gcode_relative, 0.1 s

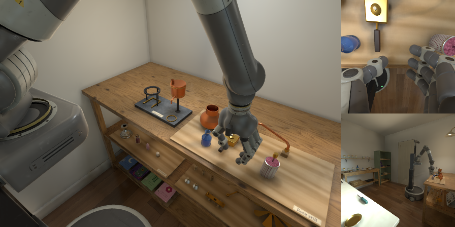R 428 -424 89, 9 -9 -99, -20 -98 7, 41, tips 0 -33 176, 30 31 178, 0 31 178, -30 31 178. Camera -56 -449 572, 70 39 -60, 48 -87 -1

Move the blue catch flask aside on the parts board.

G91 G1 X0.7 Y1.1 Z-0.2 A0.0 B0.0 C0.0 S41.8
